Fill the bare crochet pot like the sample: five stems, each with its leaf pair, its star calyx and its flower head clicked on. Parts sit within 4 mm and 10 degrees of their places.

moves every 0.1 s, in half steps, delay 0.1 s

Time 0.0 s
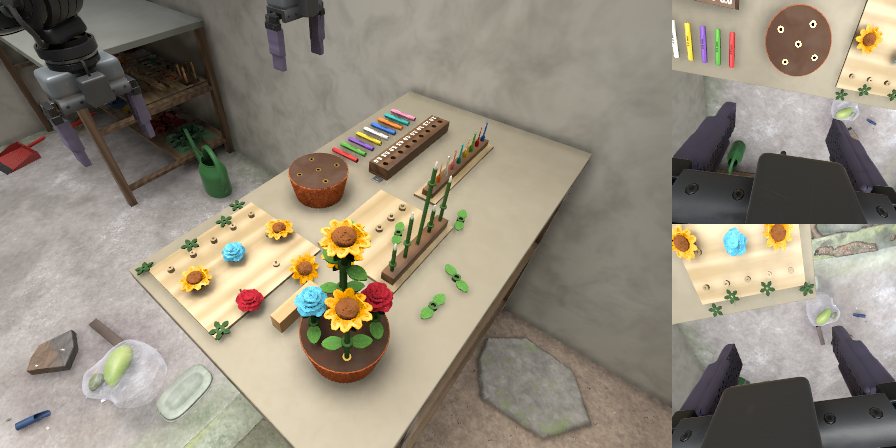C545 R414586374500600500434500425094e326530393 L483578436500600500434500425094e404530479

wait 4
Re508496495
hold
Re513494493
hold
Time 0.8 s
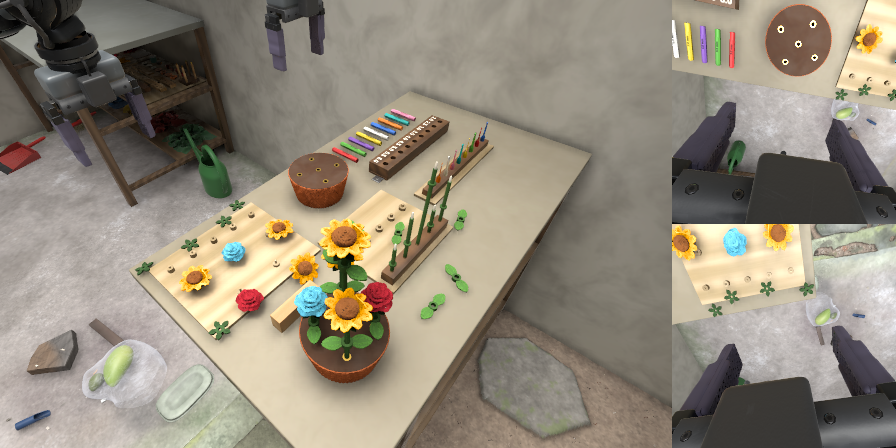C545 R414586374500600500434500425094e328529392 L483578436500600500434500425094e404530479

Re517492493
Re521490488
Re521490488
Re521488486
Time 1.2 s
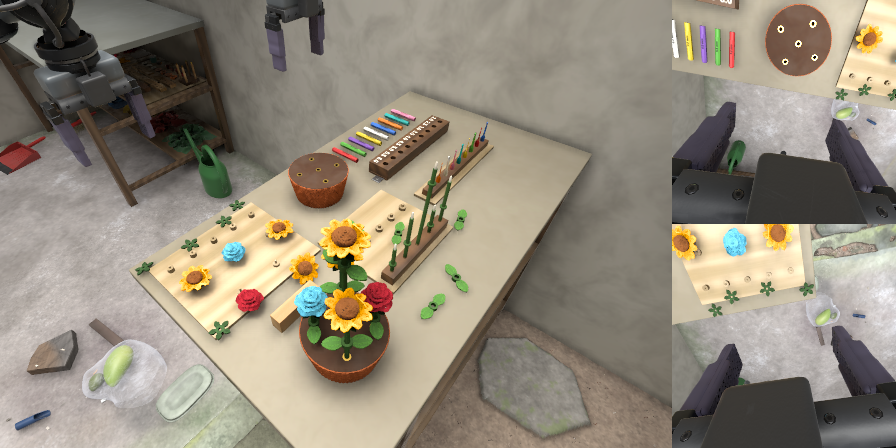C545 R414586374500600500434500425094e331527390 L483578436500600500434500425094e404530479

Re523486484
Re522486480
R500500500e522484478
R502498502e522482476
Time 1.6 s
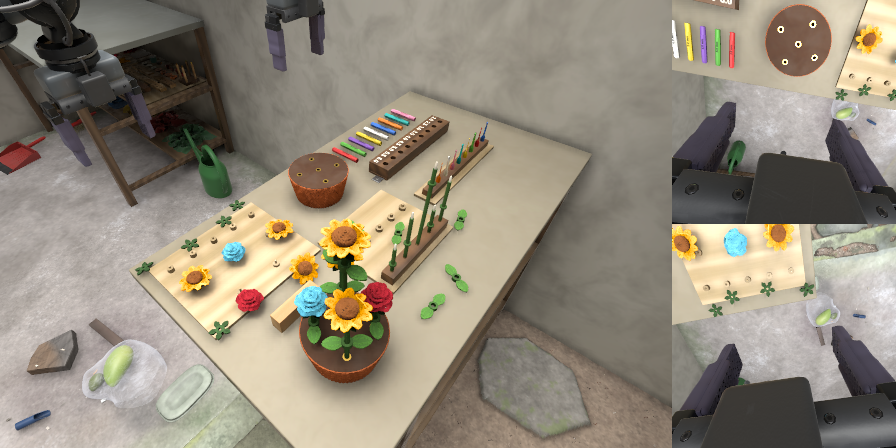C545 R414586374500600499434500425094e336525386 L483578436500600500434500425094e404530479

R511496513e525482484
R524490528e528484498
R540484545
R553478558
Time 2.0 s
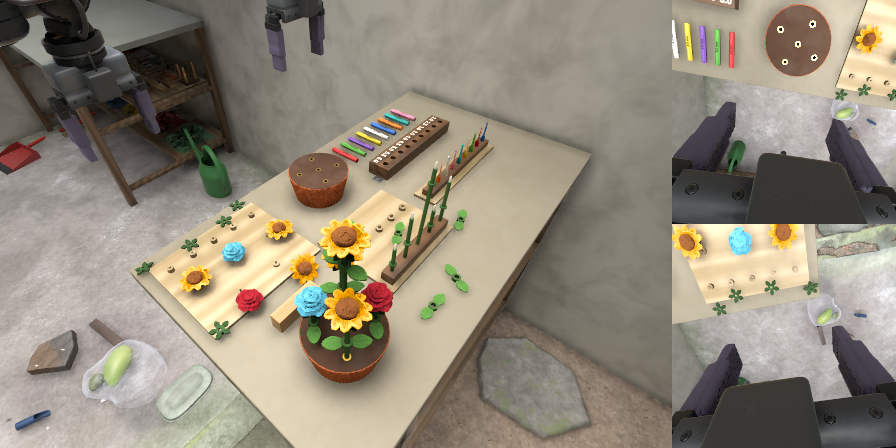C545 R418585378500600500434500425094e342521385 L483578436500600500434500425094e404530479

R557476564
R555476562e551462508
R542482547e546460498
R529488530e534470495
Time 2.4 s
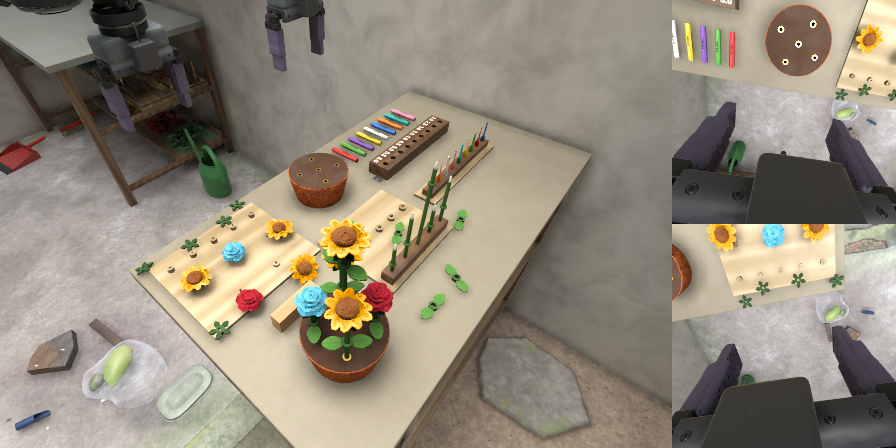C545 R430580392500600500434500425094e352513387 L483578437500600500434500425094e404530479

R511496515
hold
R500500500
hold
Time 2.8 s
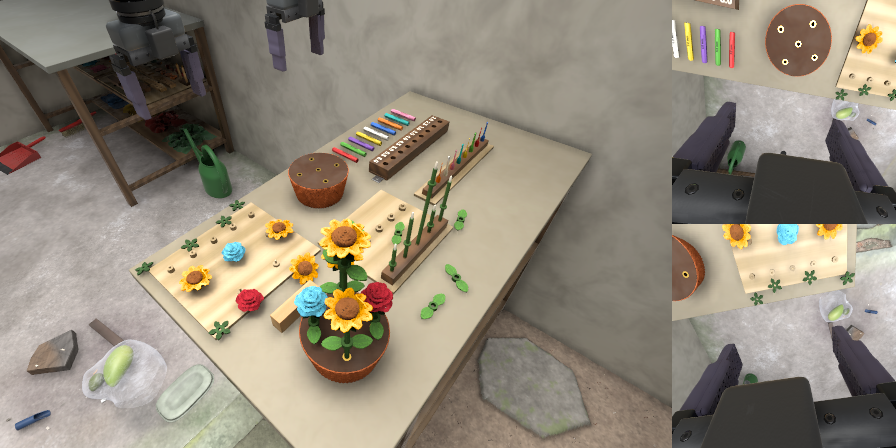C545 R432579394500600500434500425094e354511387 L483578436500600500434500425094e404530479

hold
Re509488489
Re516478479
Re518474476
Re518474476
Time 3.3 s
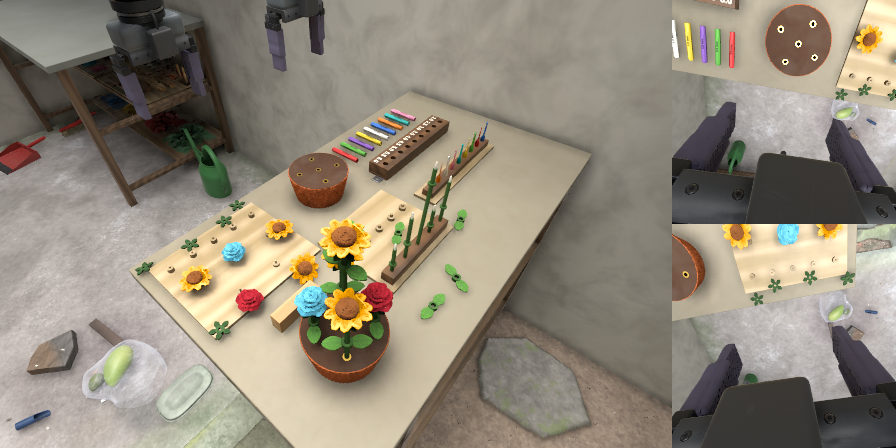C545 R432579394500600500434500425094e357508383 L483578436500600500434500425094e404530479

hold
hold
hold
hold
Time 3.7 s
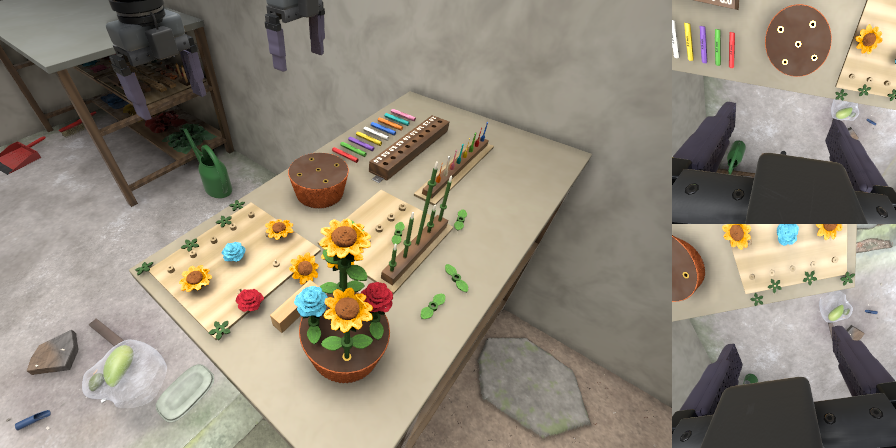C545 R432579394500600500434500425094e358506381 L483578436500600500434500425094e404531479

hold
B501501499
B505505497
B510511493
B515516489
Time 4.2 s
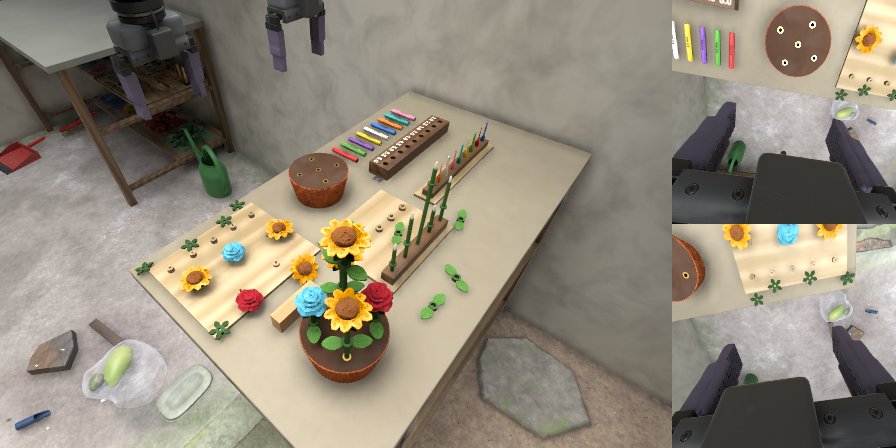C545 R435579394500600500433500426094e361506381 L486578435500600500433500426094e407531479

B519521486
B523526483
B528530480
B532534478
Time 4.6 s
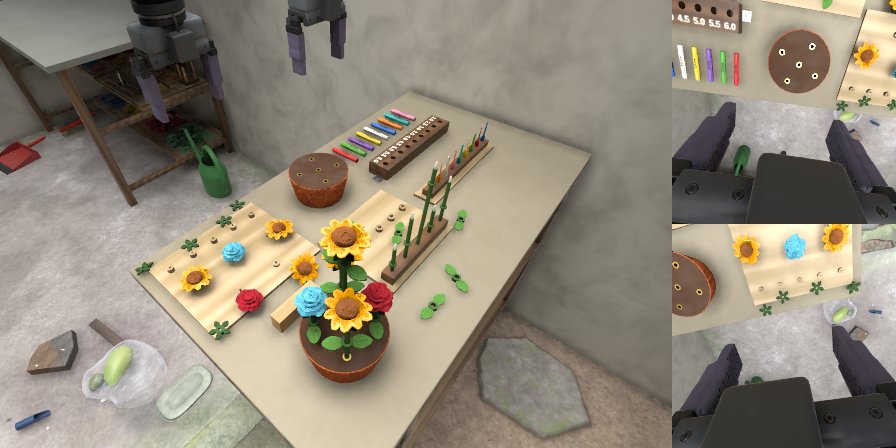C545 R444579391500600500430500429094e372506381 L498578430500600500430500429094e424531476

B535538475
B538541473
B542544471
B544546469
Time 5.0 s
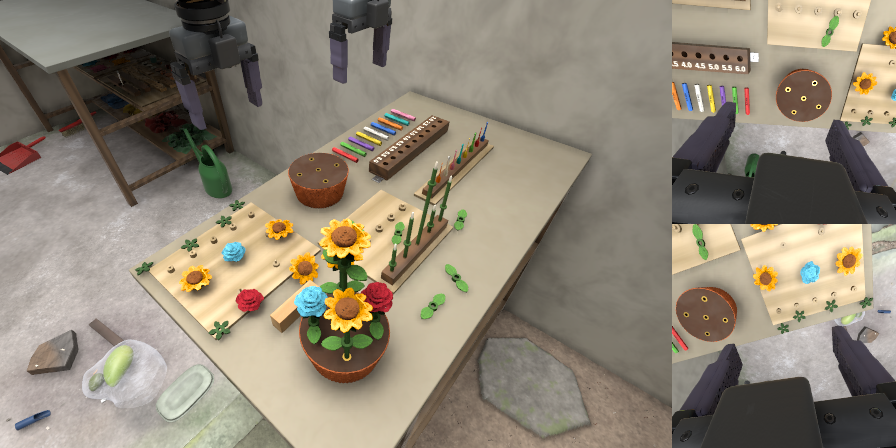C545 R463579383500600500424500435094e390506380 L519578418500600500424500435094e450530470

B546548467
B547550467
B548551466
B548551466
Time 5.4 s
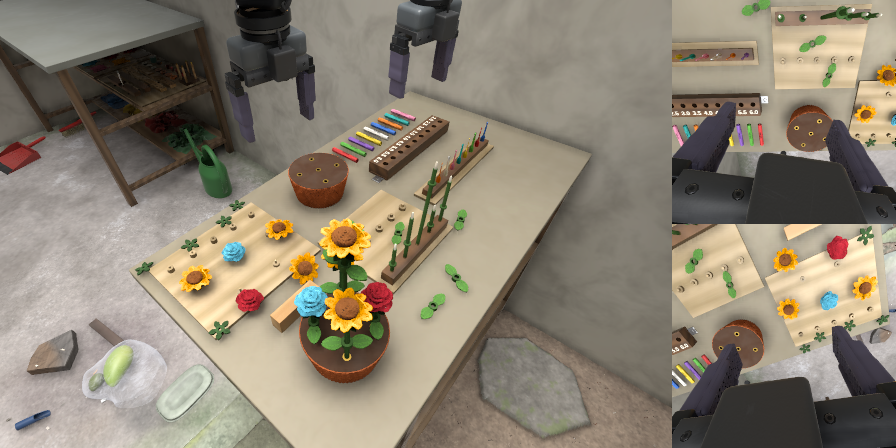C545 R485579372500600500418500443094e413506376 L545578401500600500418500443094e482530460

B548551466
B548550466
B547549467
B545547468
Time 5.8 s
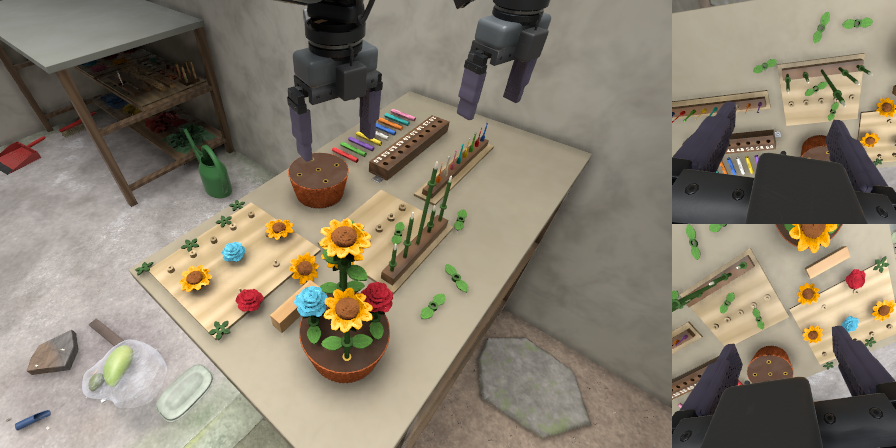C545 R507579358500600500412500452094e435506370 L569578381500600500413500452094e512530446

B543545470
B540543471
B537540473
B534537476
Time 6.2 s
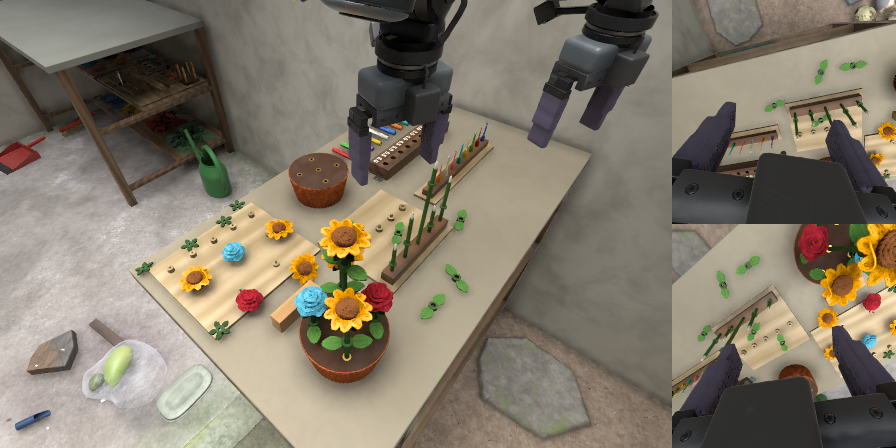C545 R526579342500600500408500461094e454506362 L591578358500600500408500461094e537530431

B531533479
B526528481
B522523484
B517519487
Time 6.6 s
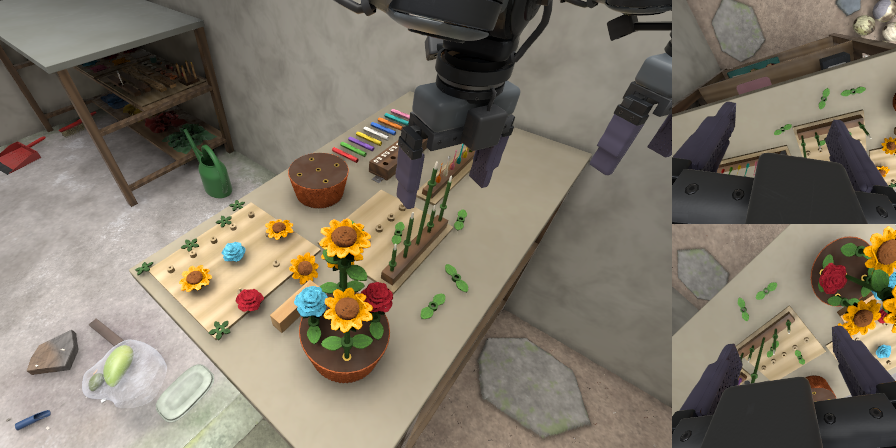C545 R537579332500600500406500467094e466506357 L602578344500600500406500466094e553530420

B513514491
B508509494
hold
hold
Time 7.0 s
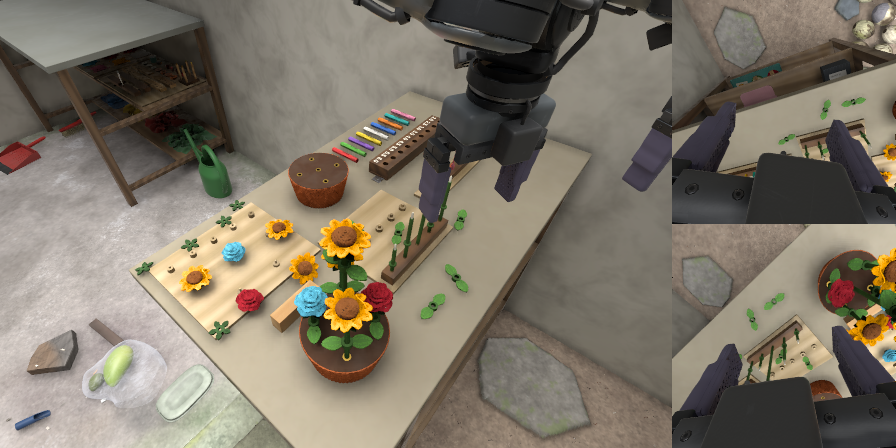C545 R540579329500600500405500468094e470506355 L606578340500600500405500468094e558530416

hold
hold
hold
R500504500 L500504500
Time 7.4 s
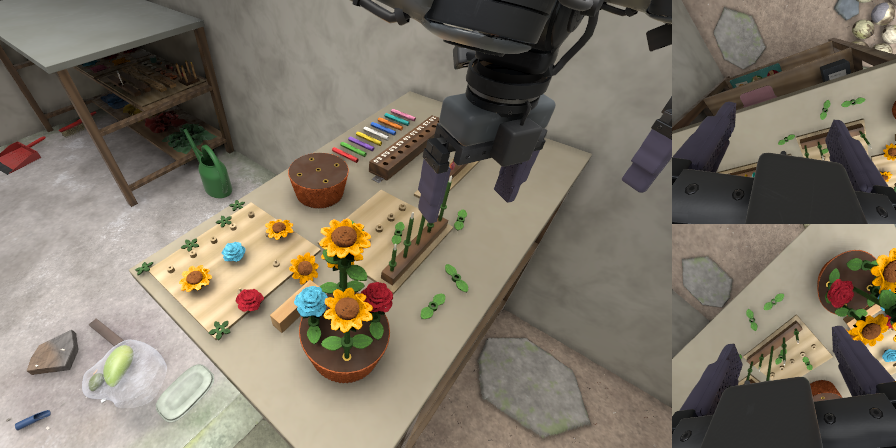C545 R540579329500600500405500468094e469506355 L605578340500600500405500468094e558531417

R500516500e500516500 L500516500e500516500
R500532500e500534500 L500532500e500534500
R498544500e500544500 L498544502e500542500
R500544500e500542500 L500544500e500542500
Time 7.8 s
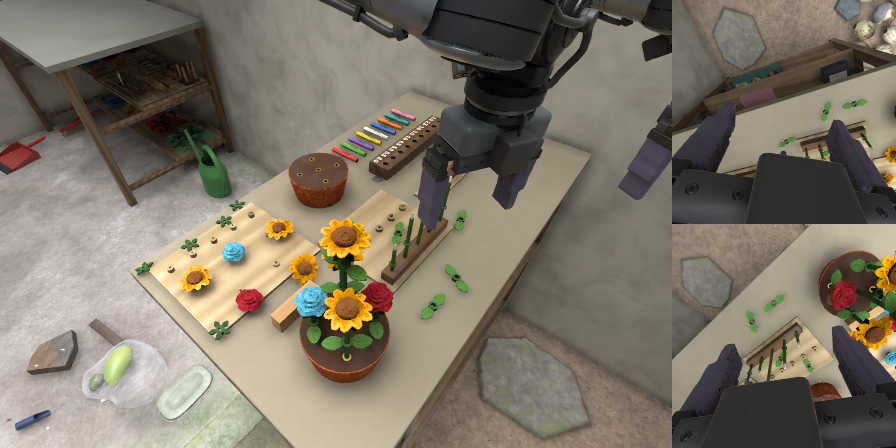C545 R540585329500600500405500468094e469512355 L605584340500600500405500468094e558536417

R500538500e500540500 L500538500e500542500
R500524500e502530500 L500524500e500530500
hold
R502500500
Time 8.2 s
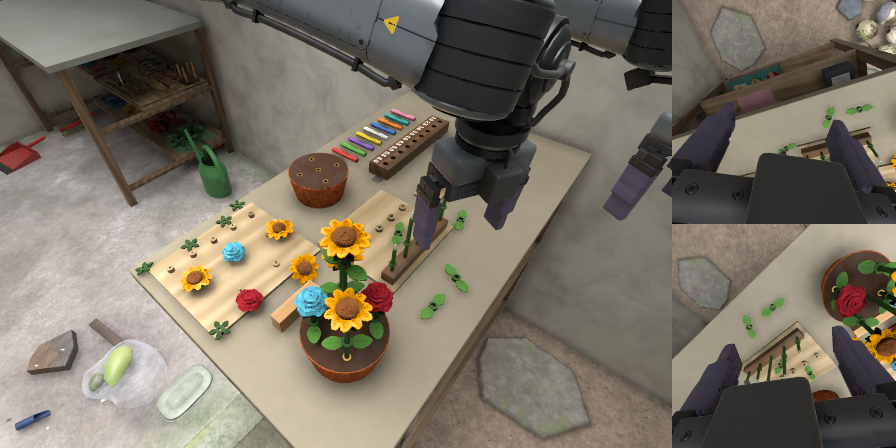C545 R540591329500600500405500468094e469518355 L605590340500600500405500468094e558543417

hold
L500502500
hold
R498504502500498500494 L496504504500502500494
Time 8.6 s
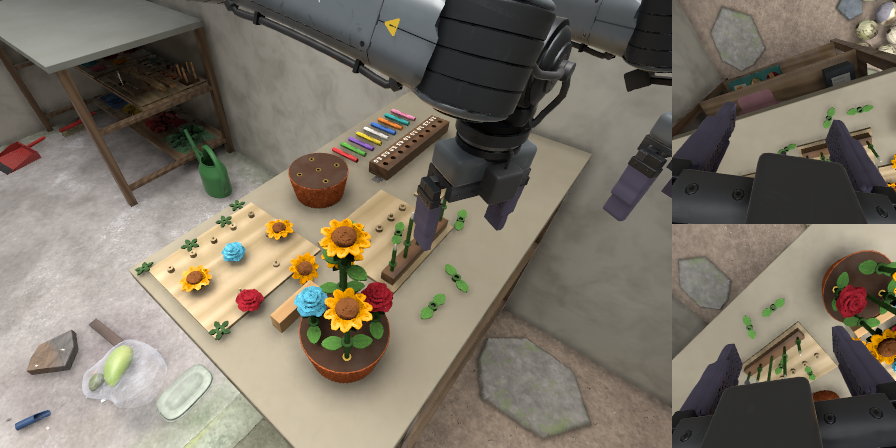C545 R540591329500600500405500468094e469518355 L605590340500600500405500468094e558543417

R497510508500490498500 L489516517500506500500
R491518517500482496482 L481532534500512500482
R488528525498474494500 L470548551500518500500
R486536529498468494485 L465556561500522500487
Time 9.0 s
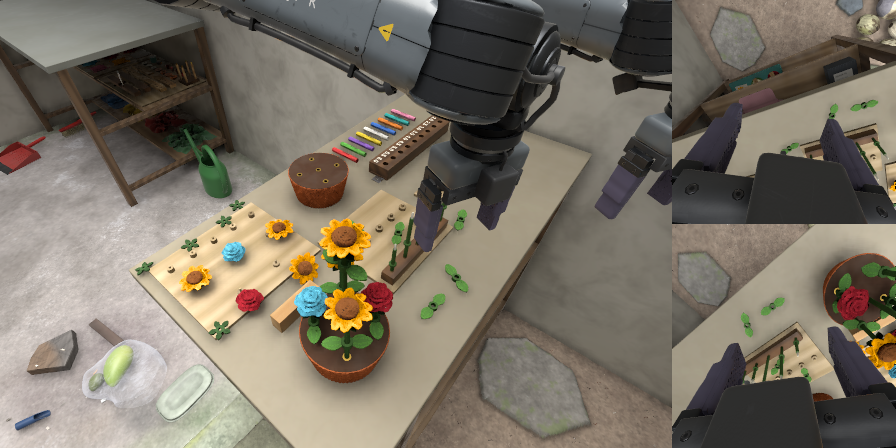C545 R539594331502600499409502459076e465522356 L602595345500600500403500475076e553545424

R487538531498466494500 L461560567500524500500
R487536531498466494487 L461560567500526500488
R485536533498466494500 L461562567500526500500
R485536531495466492488 L461562565500524500487
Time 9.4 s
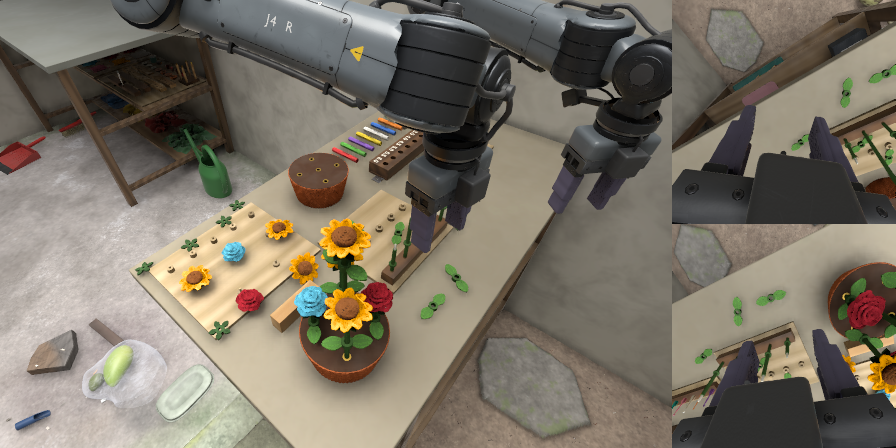C545 R536602338507600498423504437051e457528357 L594608360500600500400500494051e544548438

R487536531495466492500 L461562565500524500500
R487536531495466492487 L461560567500524500487
R487536531496466494500 L463560567500524500500
R485536531496466494500 L461560565500524500500
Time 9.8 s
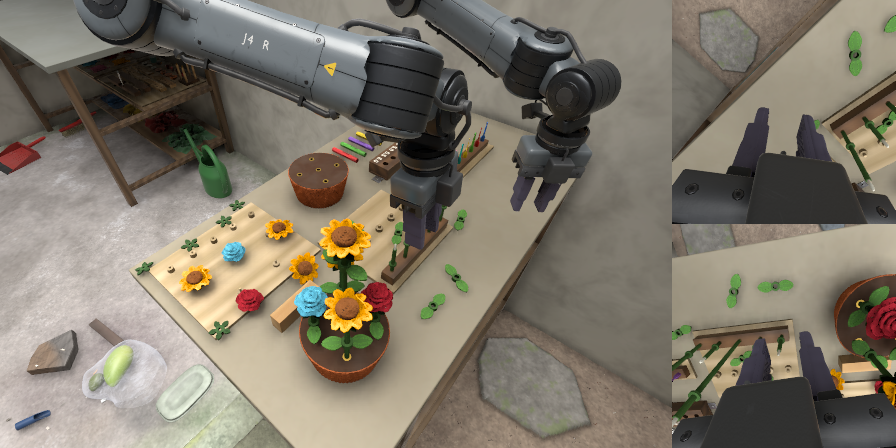C545 R532611346513599497445505417026e448531357 L584623376500600500401500515025e537547451

R487536531493466493500 L461560565500526500500
R485536531493466493500 L463560565500526500500
R485536531494468495500 L463560567500524500500
R488530527494472495500 L467552557500520500500
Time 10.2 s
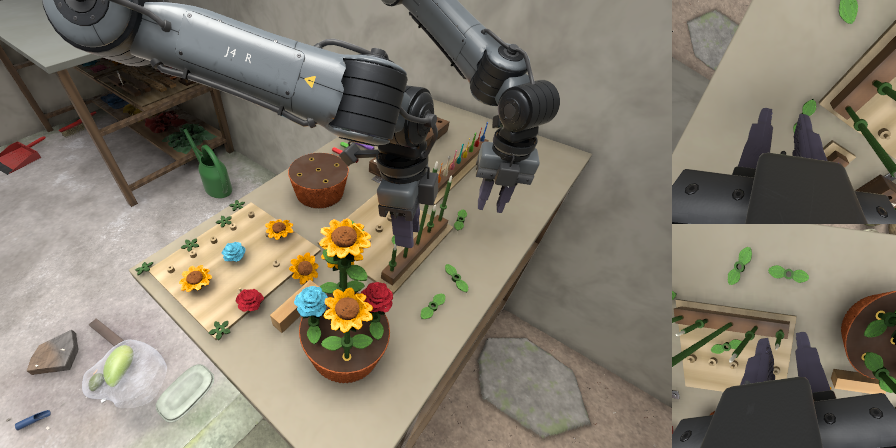C545 R529619353518598496469502405026e441533356 L575637391500600500406500534025e535545463

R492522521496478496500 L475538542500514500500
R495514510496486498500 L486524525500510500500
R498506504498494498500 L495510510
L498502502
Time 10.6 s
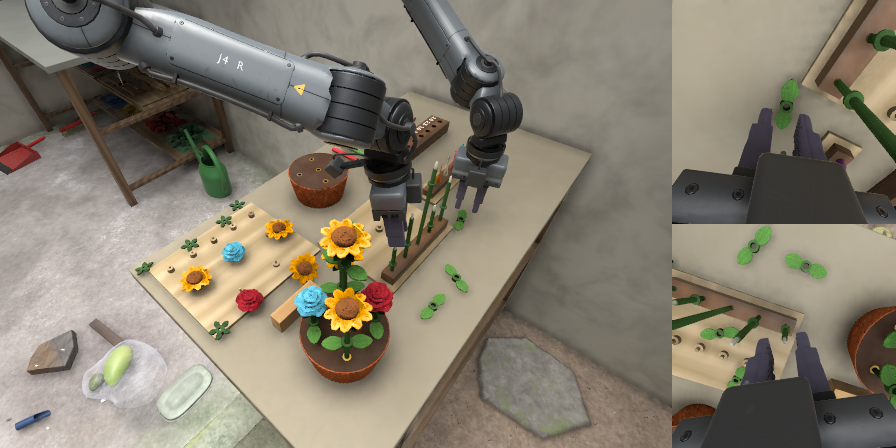C545 R528623357521598496480500402026e439533356 L572643397500600500409500541025e535543467

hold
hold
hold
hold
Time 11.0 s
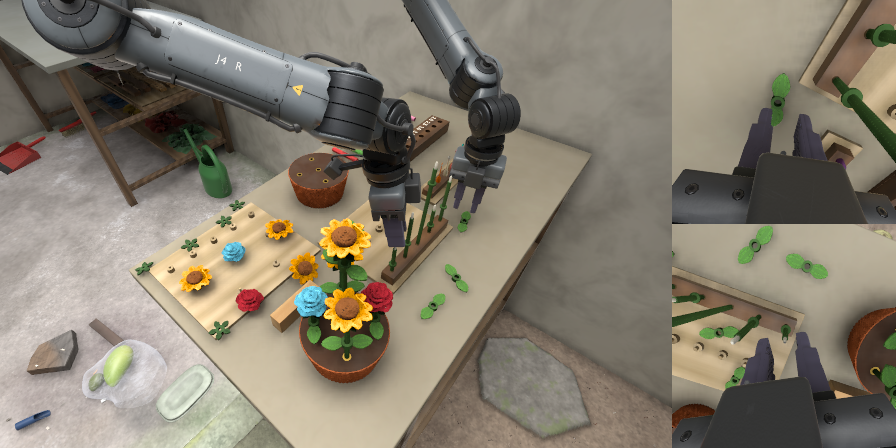C545 R527623357521598496480500402026e438533356 L571643397500600500409500541025e535543467

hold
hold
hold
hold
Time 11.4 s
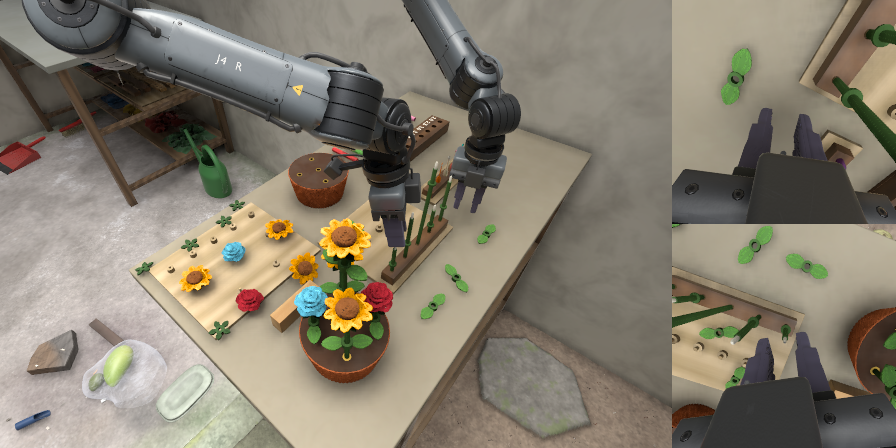C545 R527623357521598496480500402026e438533356 L571643397500600500409500541025e535543467

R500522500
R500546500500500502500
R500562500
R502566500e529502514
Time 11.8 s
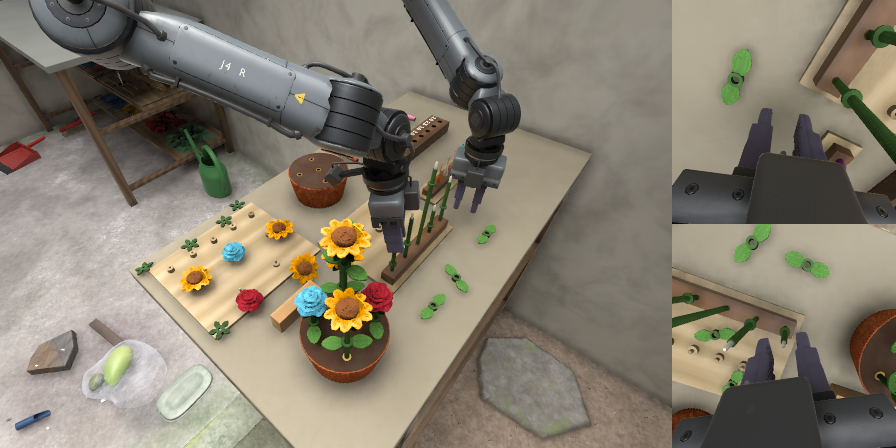C545 R528631356520598496480500402026e442534358 L571643397500600500409500541025e535543467

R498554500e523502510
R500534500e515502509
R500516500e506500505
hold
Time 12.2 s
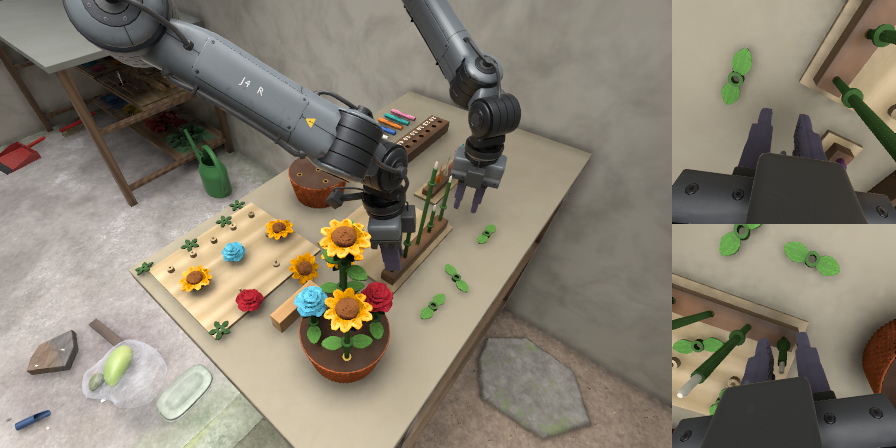C545 R528640356520598496480500402026e446534360 L571643397500600500409500541025e535544467

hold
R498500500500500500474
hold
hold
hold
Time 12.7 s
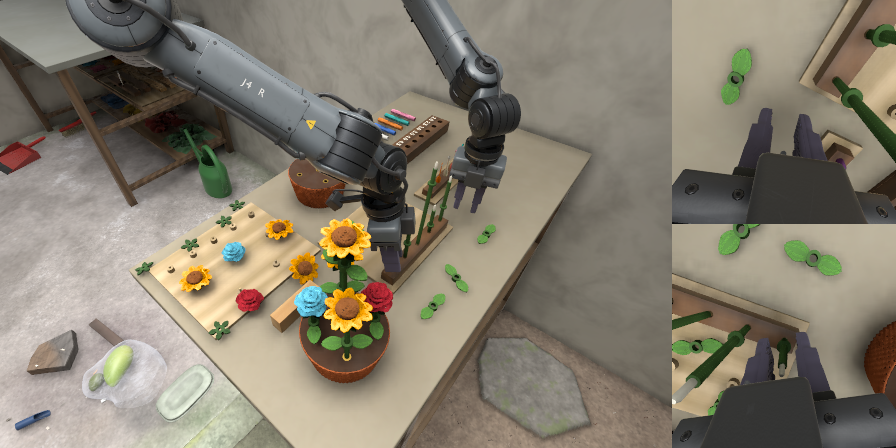C545 R527640356520598496480500402015e446534360 L571643397500600500409500541025e535544467

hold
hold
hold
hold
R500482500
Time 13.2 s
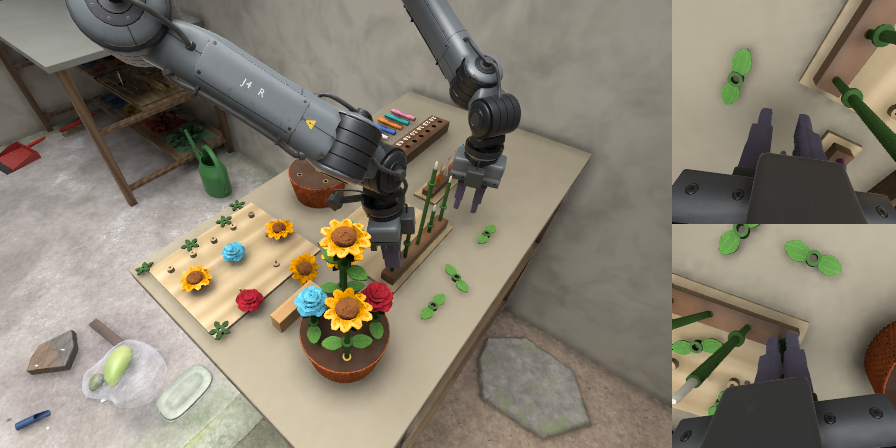C545 R527639357520598496480500402007e446534360 L572643397500600500409500541025e535544467

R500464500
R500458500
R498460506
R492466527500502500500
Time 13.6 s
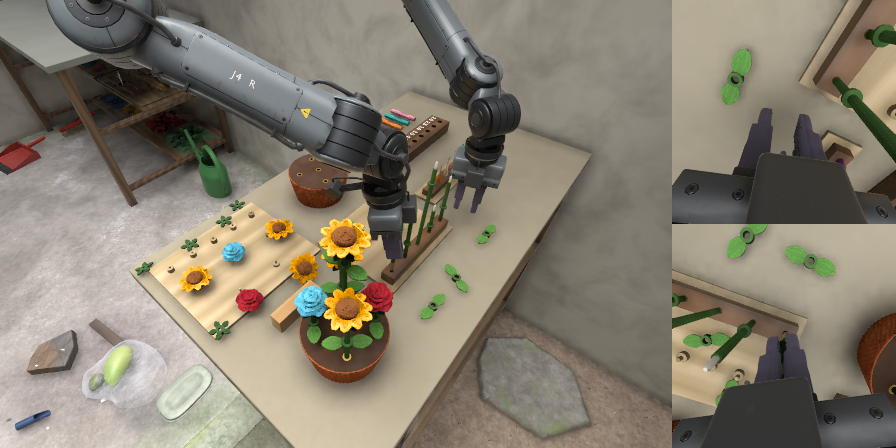C545 R527631357520598496480500402007e441534358 L572643397500600500409500541025e535544467

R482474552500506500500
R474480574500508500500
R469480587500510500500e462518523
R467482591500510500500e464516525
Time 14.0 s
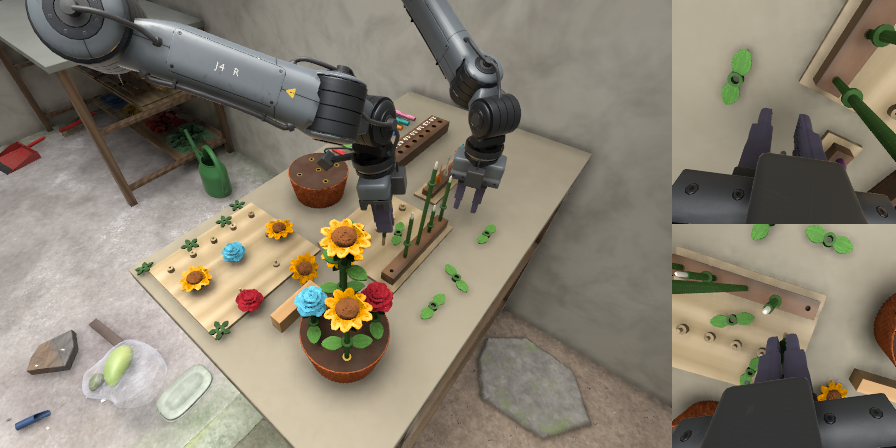C545 R521625375520598494473500404007e433537361 L571643397500600500409500541025e535544467

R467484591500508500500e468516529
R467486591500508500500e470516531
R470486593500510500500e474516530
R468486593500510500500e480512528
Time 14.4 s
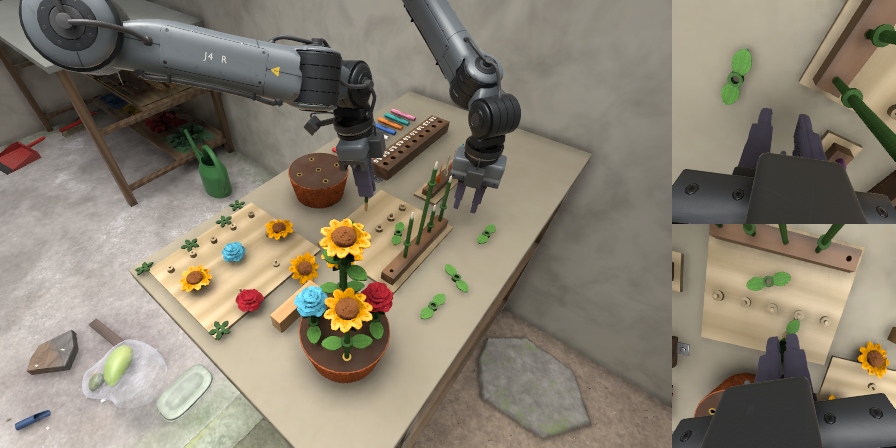C545 R515622392520598493467500405007e426541368 L571643397500600500409500541025e535544467

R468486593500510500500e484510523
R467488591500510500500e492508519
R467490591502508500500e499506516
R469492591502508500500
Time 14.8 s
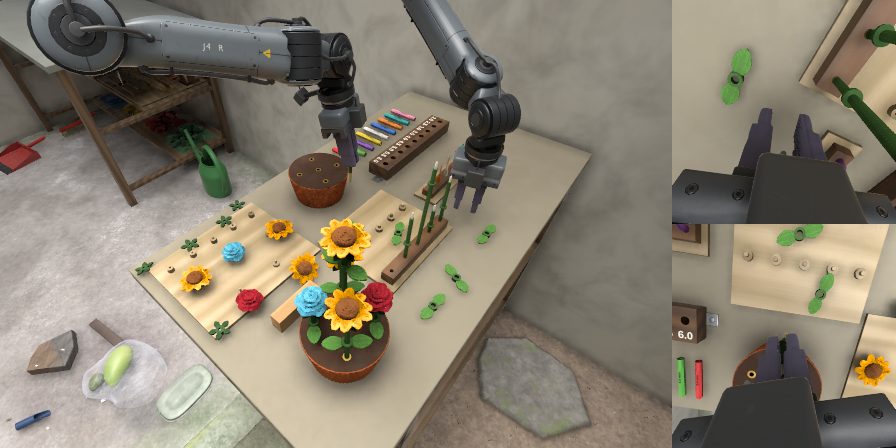C545 R506619415519598492460500408007e424542372 L571643397500600500409500541025e535544467

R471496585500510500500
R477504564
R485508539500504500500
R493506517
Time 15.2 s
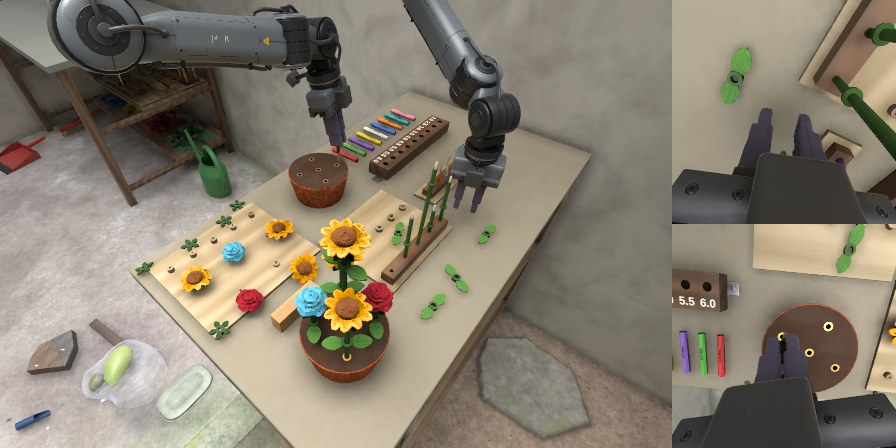C545 R502620427519598491456500410007e427543374 L571643397500600500409500541025e535544467

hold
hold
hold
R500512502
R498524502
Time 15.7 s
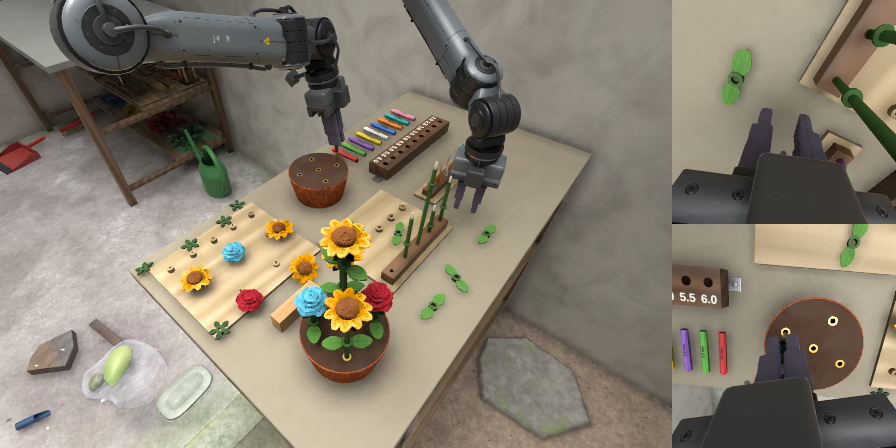C545 R501621428518598491455500411007e427543374 L571643397500600500409500541025e535544467

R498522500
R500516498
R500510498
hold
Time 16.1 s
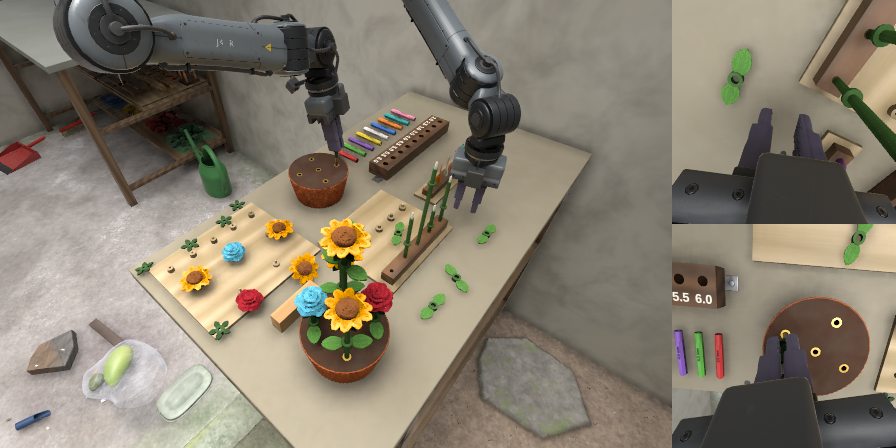C545 R501625428519598491455500410007e429543374 L571643397500600500409500541025e535544467

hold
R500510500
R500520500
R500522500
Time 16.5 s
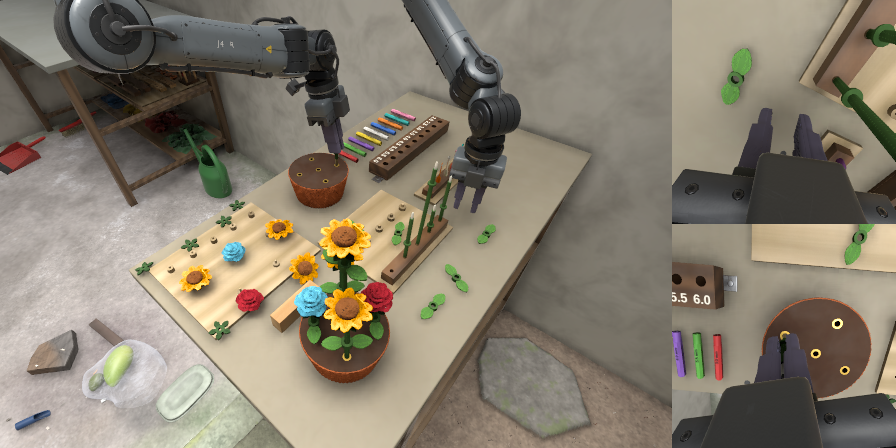C545 R501627428519598491455500411007e430543374 L571643397500600500409500541025e535544467

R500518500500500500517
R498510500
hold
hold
